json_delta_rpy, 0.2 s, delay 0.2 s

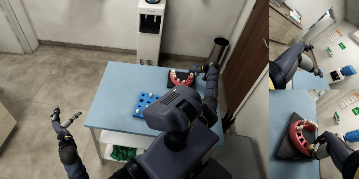R 445 -736 925, 20 -22 -95, 93 36 11, 10, tips 16 29 124, 16 64 125, 7 45 63, -10 43 56, -22 42 51. L 510 217 1228, 58 -81 -5, -81 -58 5, 96, tips 15 12 123, 21 -106 124, 4 -106 125, -13 -107 122, -28 -104 102. Base. Camera -101 321 1997, 50 -43 -75, -64 -77 1

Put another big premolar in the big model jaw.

{"right": {"position": {"x": 0.2, "y": 0.6, "z": -0.4}, "grip": 0.00}}
